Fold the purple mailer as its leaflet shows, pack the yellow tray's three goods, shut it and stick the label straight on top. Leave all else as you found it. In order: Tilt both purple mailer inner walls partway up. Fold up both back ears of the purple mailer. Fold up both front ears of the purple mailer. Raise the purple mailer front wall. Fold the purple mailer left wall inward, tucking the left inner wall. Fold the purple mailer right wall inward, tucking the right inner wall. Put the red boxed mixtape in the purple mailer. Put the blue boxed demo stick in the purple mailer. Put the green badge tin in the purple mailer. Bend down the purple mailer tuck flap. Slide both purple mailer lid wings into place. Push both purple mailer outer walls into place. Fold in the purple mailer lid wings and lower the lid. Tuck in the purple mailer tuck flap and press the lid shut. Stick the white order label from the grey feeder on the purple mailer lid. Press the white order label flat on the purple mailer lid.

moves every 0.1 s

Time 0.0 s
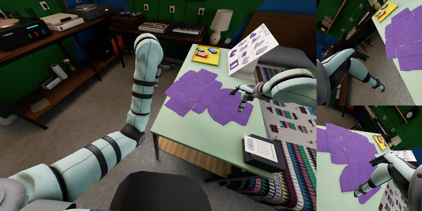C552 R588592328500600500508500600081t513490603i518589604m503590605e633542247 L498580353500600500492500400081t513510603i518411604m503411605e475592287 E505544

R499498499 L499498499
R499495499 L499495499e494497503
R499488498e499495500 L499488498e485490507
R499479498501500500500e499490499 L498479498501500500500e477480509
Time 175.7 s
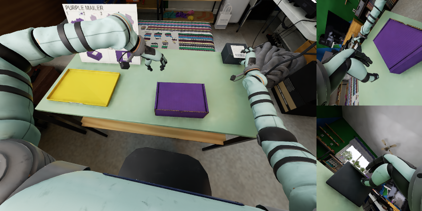C562 R618604386512550586506413549027t512520604i518559605m504559605e597594266 L496583341503598521401505491033t513483605i517438606m504438606e403540305 E510552

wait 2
Rt500505500i500495500m500496500
hold
Ri500494500
Rt500504500i500494500m500496500
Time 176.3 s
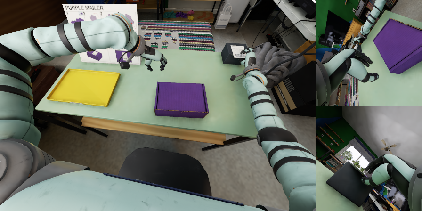C562 R618604386512550586506413549019t513524604i518555605m504556605e597594266 L496583341503598521401505491033t513483605i517438606m504438606e403540305 E510552

Rt500503500i500494500m500496500
Rt500503501i500494500
Rt500503500i500494499m500496500
Rt500504500i500494500m500496501
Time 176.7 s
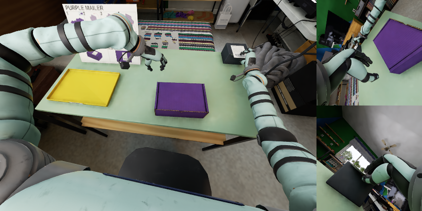C562 R618604386512550586506413549010t513527605i518548605m504552605e597594266 L496583341503598521401505491033t513483605i517438606m504438606e403540305 E510552

Rt500506500i500494500m500496501
Rt500505500m500495500
Rt500505500m500494500
R499498499t500500499i500498499m500494499
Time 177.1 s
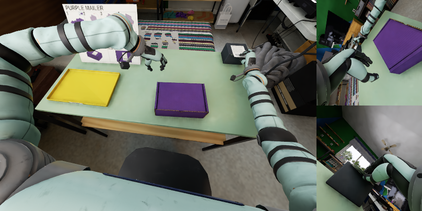C562 R618604386512550586506413549001t513532605i518544606m504546606e597594266 L496583341503598521401505491033t513483605i517438606m504438606e403540306 E510552

R499498499t500504498i499495498m500500499
Rt501508497i499492497m500500498
Rt502514496i499492497m500500499
Rm500498499
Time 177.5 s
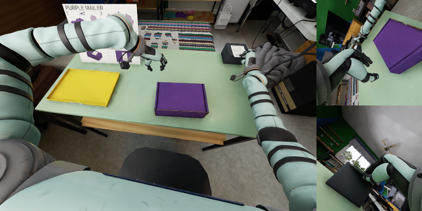C562 R618604386512550586506413549000t512532604i518542605m504545604e597594266 L496583341503598521401505491033t513483605i517438606m504438606e403540305 E510552

hold
Rt501511496
hold
hold
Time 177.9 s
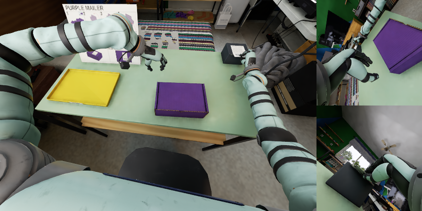C562 R618604386512550586506413549000t513533604i518543606m504544604e597594266 L496583341503598521401505491033t513483605i517438606m504438606e403540306 E510552

hold
hold
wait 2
R499496498
R499492496
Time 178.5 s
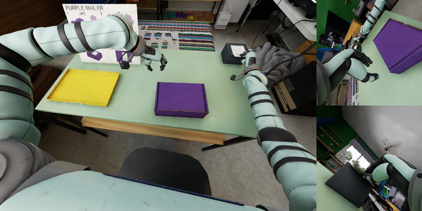C562 R617604386512550586506413549000t512533604i518542606m504544604e597594265 L496583341503598521401505491033t513483605i517438606m504438606e403540305 E510552

R499487494
R498483492
R498481492
R499480492
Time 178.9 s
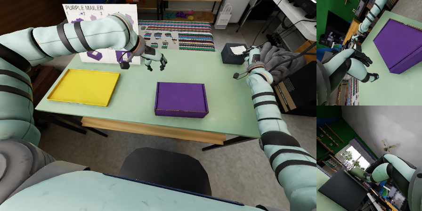C562 R617597383512550586506413550000t512534604i517541605m504545604e599596262 L496583341503598521401505491033t513483605i517438606m504438606e403540306 E510552

R499479492
R499477492
R498476491
R498476490
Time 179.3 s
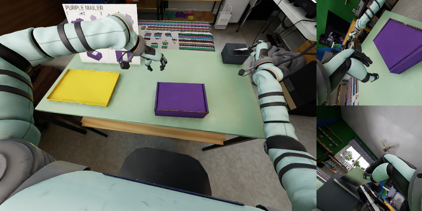C562 R617589380512550586506413550000t512534604i517541605m504545604e602596259 L496583341503598521401505491033t513483605i517438606m504438606e403540305 E510552

R498474490
R498472489t503510497i500494498m500497499
R495474483
R489481474
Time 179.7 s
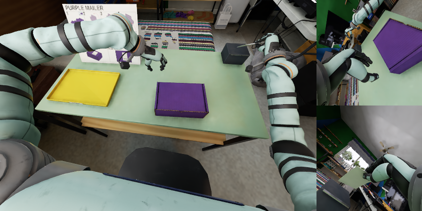C562 R616578375512550586506413550000t512534604i518541605m504545605e605596255 L496583341503598521401505491033t513483605i517438606m504438606e403540305 E510552

R482488466
R477495460
R475498457e490523469
R474499457e489521469
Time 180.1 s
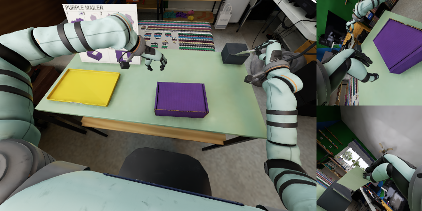C562 R605575356512550586506413550000t512534604i519541605m504545605e602605242 L496583341503598521401505491033t513483605i517438606m504438606e403540306 E510552

R469500465m500496498e481520477
R460500479e470520492
R452500490500501500500e462519503
R449500495
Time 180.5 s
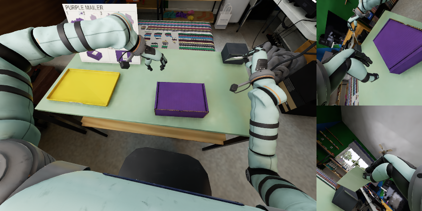C562 R587576347513550586507413549000t513534604i519541605m504544605e590614237 L496583341503598521401505491033t513483605i517438606m504438606e403540306 E510552

R449499495
R449499495e467509505
R450499495e480504505
R451499495500501500500e486501506
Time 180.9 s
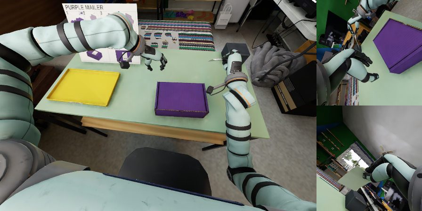C562 R565576345514550585507413550000t513534604i519541605m504544605e575618239 L496583341503598521401505491033t513483605i517438606m504438606e403540306 E510552

R451499495e489499508
R450499495e491498510
R450500495e492497514
R450500495e492496517
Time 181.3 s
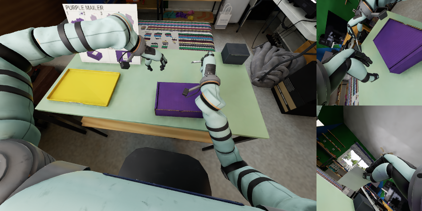C562 R546576344515550585508413549000t513534604i519541605m504544604e570618243 L496583341503598521401505491033t513483605i517438606m504438606e403540306 E510552

R450499495500500501500e492494521
R451499495e490491524
R463499495500500500500e492493519
R483499497e497496510
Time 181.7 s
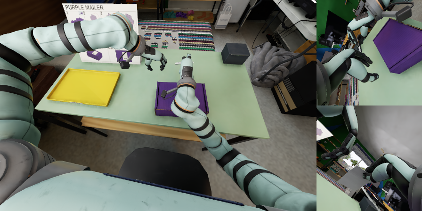C562 R525576341515549586508413549000t513534604i519541605m504544604e566615252 L496583341503598521401505491033t513483605i517438606m504438606e403540306 E510552

hold
Ri498495498m500496497
hold
hold
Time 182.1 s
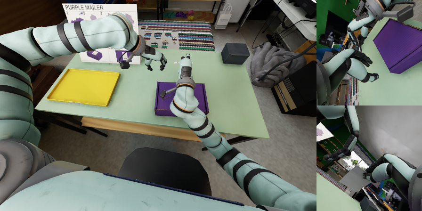C562 R525576342515550585508413549000t512534604i517542605m503543603e566614252 L496583341503598521401505491033t513483605i517438606m504438606e403540306 E510552

hold
R502499499
hold
hold
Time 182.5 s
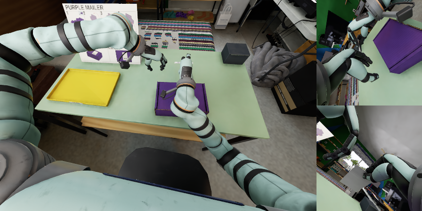C562 R525577342515550585508413549000t512534604i517542605m503543603e566614252 L496583341503598521401505491033t513483605i517438606m504438606e403540306 E510552

hold
B497497502
B488489508
B477478516
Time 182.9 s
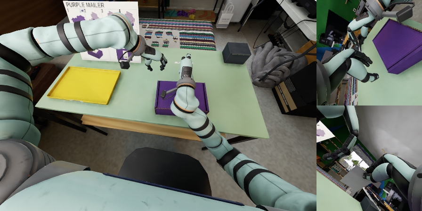C562 R526577341515550585508414550000t512534604i517542605m503543603e567614251 L496583340504598520401506491033t513483605i517438606m504438606e404539305 E510552

B469469523
B465465526
B464465525
B469470522
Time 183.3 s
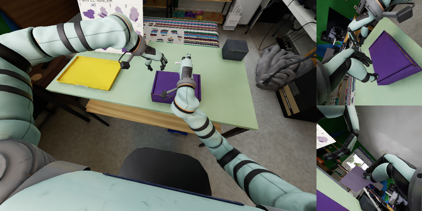C561 R525576342515549586509413549000t512534604i517542605m503543603e564615255 L496582341503598521401505491033t513483605i517438606m504438606e402540310 E510552

B479479516
B490491507
hold
hold
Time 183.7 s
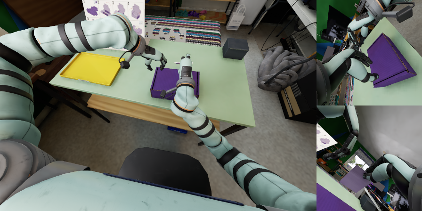C562 R525577342515550585508413549000t512534604i517542605m503543603e566614253 L496583342503598521401505491033t513483605i517438606m504438606e403540306 E510552

hold
hold
L502496495
hold
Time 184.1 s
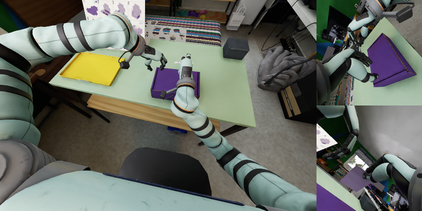C562 R525576342515550586508413549000t512534604i517542605m503543603e566614253 L496583341503598521401505491033t513483605i517438606m504438606e403540306 E510552

hold
hold
hold
R500511494501500505500e509501495 L509498507
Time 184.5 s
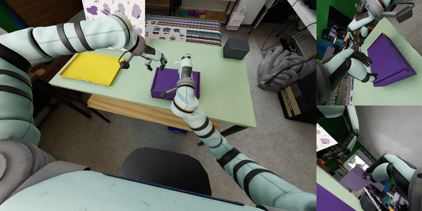C562 R525577341514550586509413549000t512534604i517542605m503543603e566614252 L496583342503598521401505491033t513483605i517438606m504438606e403540305 E510552

R500523491502499509500e512504488 L518498516500501500500
R502522494501500507500e508504488 L521498519
R501515497e504503493 L522500518500501500500
R499512493 L529506511
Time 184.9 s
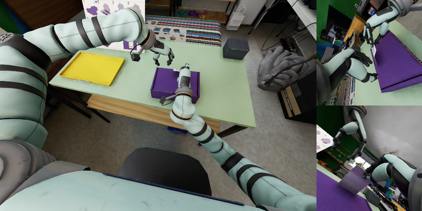C562 R525586339510550586516414548000t512534604i517542605m503543603e569616248 L505584350503598520400505492033t513483605i517438606m504438606e412542311 E510552

R498512488 L537513503
R499513487t501510496m500498499 L542515499
R499514488 L542516498
R499516489 L539517498
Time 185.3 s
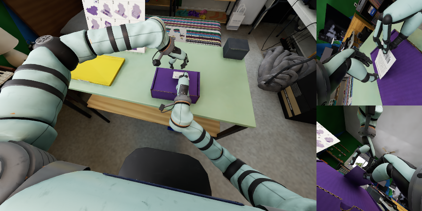C562 R524592335510550586516414548000t512534604i517542605m503543603e570618242 L521590351503598520400505492033t513483605i517438606m504438606e428546316 E510552

R498516490 L533517499
R498517492 L519517499
R499516494 L506517498
R499509497 L500516499
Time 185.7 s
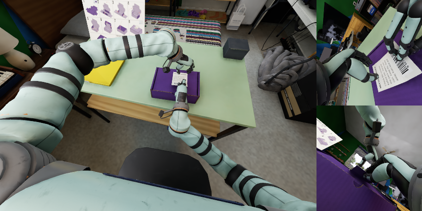C562 R523600331510550586516414548000t512534604i517542605m503543603e571619237 L530599351503598520400505492033t513483605i517438606m504438606e436551317 E510552

L499513499
L500512499
L500511498
R500499499 L499511499
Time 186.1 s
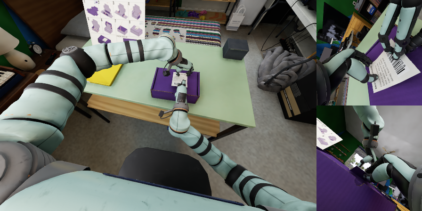C561 R523601332510550586516414548000t512534604i517542605m503544603e571619238 L530603351503598521400505492033t510483604i517438606m504438606e437554318 E510552

L500510501
hold
Lt504500501
Rt501508498i500496499 Lt505500501
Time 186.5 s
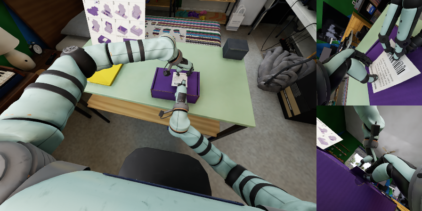C561 R523601332510550586516414548000t512534604i517542605m503544604e571619238 L530603351503598521400504492034t510484604i517438606m504438606e438554318 E510552

Rt500503500i500499500m500499500
R500497500t500499500i500501500m500501500e503499503 Lt506500501
Rt500498500i500501500m500501500 L499510501
R500497500t500498499i500502500m500502499 Lt506500501
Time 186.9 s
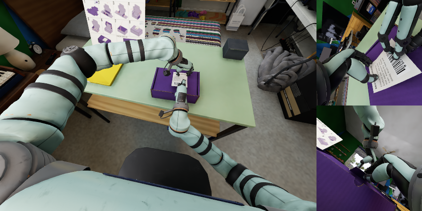C561 R523601332510550586516414548000t511531605i517541605m503544604e572619239 L530603351502598521400504492034t511484604i517438606m504438606e438554318 E510552

R500497498t500498499i500504501m500503500 Lt506500501
R499498495t500497499i500509502m500504500 Lt507500502
R499498492i499509501m500502500
R498497490t500498499i499507501 Lt507500501
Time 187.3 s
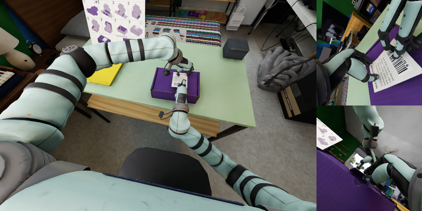C562 R523601331510550586516414548005t512528604i517545606m503548603e572619237 L530602351502598520400504492034t512484605i517438606m504438606e438554317 E510552

R498497489
R498497489i500503500
R498497487
R497497485 Lt502500501
